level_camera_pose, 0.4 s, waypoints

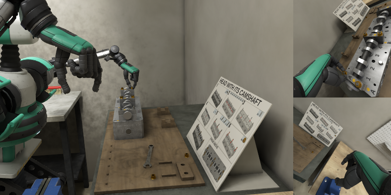R -150 126 590, 0 100 0, 100 0 7, 30, tips 15 16 125, 15 78 126, 6 44 74, -10 40 66, -22 39 59. L -96 331 1505, 4 100 -2, -88 4 47, 3, tips 14 -34 124, 17 -58 125, 7 -45 62, -10 -43 55, -22 -42 50. Base. Camera 1341, -1 26 97, 100 5 0
R463531398500600500600500507030t500500500i500500500m500500500r500500500l500500500 L476583626504600498412504547003t500500500i500500500m500500500r500500500l500500500 B500500500

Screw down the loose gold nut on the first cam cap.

R462531397500600500600500507030 L476583626505600501406505465006t502501500i499498500l501500500
